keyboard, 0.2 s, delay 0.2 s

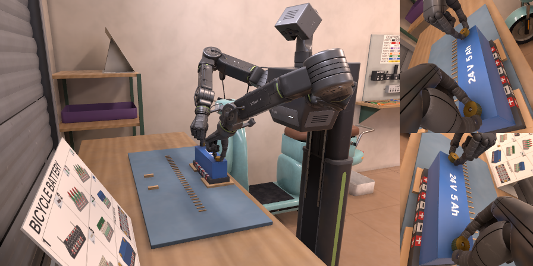R 9 347 1142, 0 100 1, -25 1 -97, 7, tips 12 26 104, 13 54 105, 6 37 54, -8 34 49, -18 33 44. L 63 348 969, 0 100 -1, 61 -1 -79, 7, tips 14 -27 104, 13 -55 105, 6 -37 57, -8 -34 52, -17 -33 47. Base. Camera 461, 0 26 97, 100 1 0

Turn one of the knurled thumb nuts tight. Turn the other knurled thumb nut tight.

R> r1 e24 x7 L> w1 e24 x7 thumb -1 1 0 middle 0 0 -2 ring 1 0 -1 little 0 0 -2
